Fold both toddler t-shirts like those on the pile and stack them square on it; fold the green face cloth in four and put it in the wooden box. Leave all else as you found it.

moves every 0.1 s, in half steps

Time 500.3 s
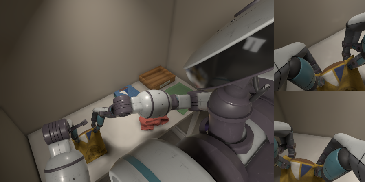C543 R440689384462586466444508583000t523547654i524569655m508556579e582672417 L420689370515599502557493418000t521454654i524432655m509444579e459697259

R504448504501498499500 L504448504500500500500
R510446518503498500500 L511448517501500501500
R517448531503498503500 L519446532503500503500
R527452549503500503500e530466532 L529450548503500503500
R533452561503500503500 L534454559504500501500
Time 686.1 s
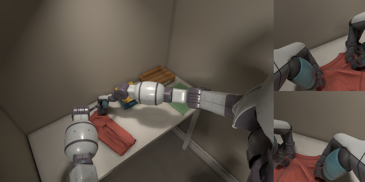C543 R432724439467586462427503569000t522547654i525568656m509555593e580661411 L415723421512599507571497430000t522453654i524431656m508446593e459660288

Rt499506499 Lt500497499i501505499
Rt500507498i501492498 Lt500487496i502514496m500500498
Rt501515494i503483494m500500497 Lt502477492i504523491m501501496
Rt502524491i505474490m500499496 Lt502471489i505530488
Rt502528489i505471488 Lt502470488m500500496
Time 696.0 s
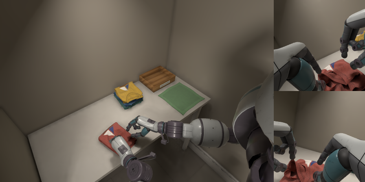C543 R487707389432574497439447558010t521537653i523580655m509554593e655681362 L471707370472584547560553440010t521463653i523420655m509445593e487696213

R489468508484500484500 L491468512483500482500e455486543
R484468513483500482500 L485468515483500482500e455484547
R484468513485498485500 L485468515485500485500
R490484510491498491500 L490480510
hold
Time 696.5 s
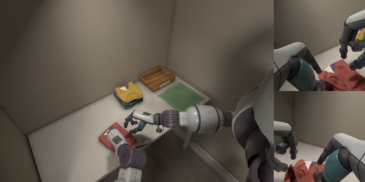C543 R485702391441580487433461563010t521537653i523580655m509554593e651672382 L469701372482591537565539435010t521463653i523420655m509445593e478693223

hold
hold
hold
hold
L498502501
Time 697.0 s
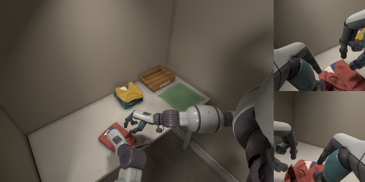C543 R485701391441580488433460563010t521537653i523580655m509554593e651671383 L469701372482591537565539435010t521463653i523420655m509445593e478693223

L498502501
R500500500
hold
hold
R486492512494500494500t500501501i500496500 L486488512494500494500t500499501i500504500
R473486521490500490500t500503501i501494500 L471478522490500490500t500497501i501506500
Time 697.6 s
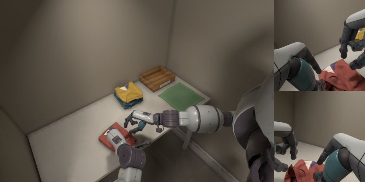C543 R484701391442580487433462564009t521537653i523579655m509554593e649671384 L468701373483592536565538435009t521463653i523421655m509445593e477692224

R463482532489500488500t500504500i501494500 L459474534488500486500t500496500i501506500
R461494533488500486500t500506500i501494500 L457490535486500487500t500494500i501506500e463478554
R456500537488500486500t500506500i501494500 L453498539489498488500t500494500i501506500e463478554
R454504541489500488500t500505500i501494500 L450506543489500488500i501506500e469476556
R453514544490500490500t500505500i501494500 L450518545489500488500t500495500i501506500e477480554
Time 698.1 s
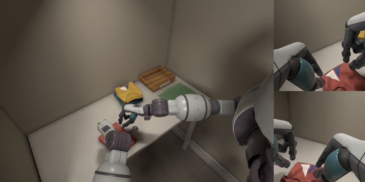C543 R474700399451584478430476567000t522544654i525569655m509554593e636666399 L458699382493596526569523432000t522456654i525431655m509445593e469687238

R454518541490500490500t500505500 L450524543490500490500t500495500i500505500e481480549
R468528529491500491500t500505500 L466532530493500490500t500494500
R482532517493500495500t500503499i500496499 L481536515494500494500t500497499i500504499
R496544505496502497500t500510497i501489497m500500498 L493544504t501489496i502511496m500501498
R503550501t500508497i501492497m500499496 L500552500t500496499i501505499m500501496
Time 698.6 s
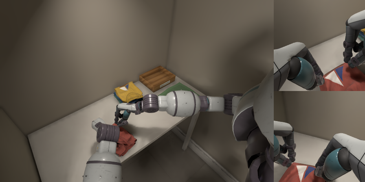C543 R467707406456585472428486568000t521549653i525565655m509554593e626666402 L450707388500598519570514430000t522451653i525435655m509445592e467685246

R504550500t500505499i501495499 L502550499t500496499
R503540501t501504499i501497499m500500496 L503540496m500500496
R507526496m500500496 L506524494m500500497
R515514490t500503499 L513514486t500493498i501510497e503504485
R522508481t501511496i502486495m500501498 L521506480500500500500t502484494i503519493m500500498
